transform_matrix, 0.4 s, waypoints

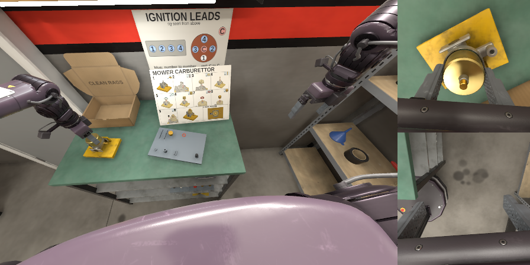R 390 -473 267, 0 0 -100, 0 -100 0, 110. L 548 419 100, 0 0 -100, 70 71 0, 55. Base. Camera 127 -13 631, 56 -11 -82, -18 -98 0
right matrix: 1.000 0.000 -0.003 0.390 0.000 -1.000 0.001 -0.473 -0.003 -0.001 -1.000 0.267; gripper: 0.110
left matrix: -0.709 0.705 0.001 0.548 0.705 0.709 -0.002 0.419 -0.002 -0.001 -1.000 0.100; gripper: 0.055
base: 0.000 0.000 0.000

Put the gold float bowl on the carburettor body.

right matrix: 1.000 0.000 -0.001 0.390 0.000 -1.000 0.001 -0.473 -0.001 -0.001 -1.000 0.267
left matrix: -0.709 0.705 0.002 0.548 0.705 0.709 -0.003 0.419 -0.003 -0.001 -1.000 0.100; gripper: 0.066
